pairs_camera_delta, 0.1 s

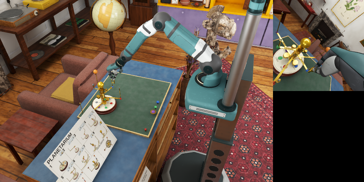R -162 -93 1658, 6 70 71, -93 -22 30, 0, tips 14 42 124, 16 53 126, 6 44 68. Base. Camera 1241, -4 -75 -66

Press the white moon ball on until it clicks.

position x=+0 y=+2 z=+2 rotation rx=-0.2 ry=+0.2 rz=-0.2 thumb thumb_x=+1 thumb_y=+5 thumb_z=-2 index index_x=+1 index_y=-7 index_z=-2 middle middle_x=+0 middle_y=+1 middle_z=-1 | base forward=+0 left=+0 turn_left=+0.0
